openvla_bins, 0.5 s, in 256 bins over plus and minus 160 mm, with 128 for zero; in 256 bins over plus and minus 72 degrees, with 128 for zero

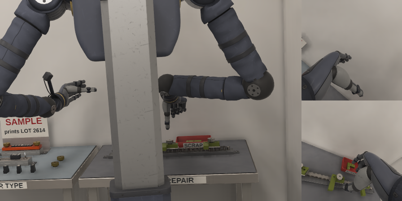R 73 72 1854, 2 89 46, 29 -45 85, 47, tips 14 4 125, 15 89 125, 6 43 74, -10 41 66, -21 40 59. L -236 -52 1882, 89 -19 42, 46 23 -86, 96, tips 15 12 123, 21 -106 124, 4 -106 125, -13 -107 122, -28 -104 102. Camera 527, -6 -98 -17

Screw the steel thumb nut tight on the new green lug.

129 106 116 143 100 121 124 128 128 128 128 128 128 128 128 128 128 128 128 128 127 128 128 128 128 128 128 128 255 128 128 128 128 128 128 128 128 128 128 128 128 128 128 128
